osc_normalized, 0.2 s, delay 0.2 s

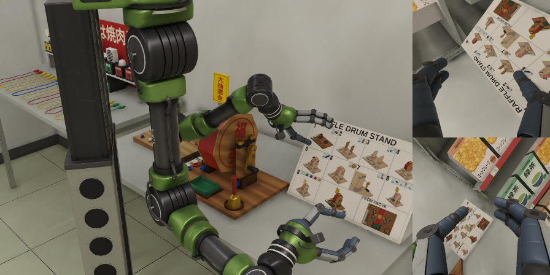R 433 -422 298, 97 25 -4, 15 -69 -71, 42, tips 0 -30 145, 12 29 147, -12 29 147. L 545 40 307, 89 -19 -42, -23 60 -76, 109, tips 0 64 145, 12 -62 147, -12 -62 147. Base. Camera 43 -1184 905, 12 90 -43, 99 -15 -3

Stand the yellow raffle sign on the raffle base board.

[0.001, 0.002, -0.002, 0.000, 0.000, 0.000, 0.33, 0.000, 0.000, 0.000, 0.000, 0.000, 0.000, 0.000, 0.000, 0.000, 0.107, 0.154, 0.075, -0.105, -0.058, 0.287, -0.32, 0.000, -0.030, 0.001, 0.000, 0.035, 0.000, 0.000, 0.035, 0.000, 0.000, 0.000, 0.000]
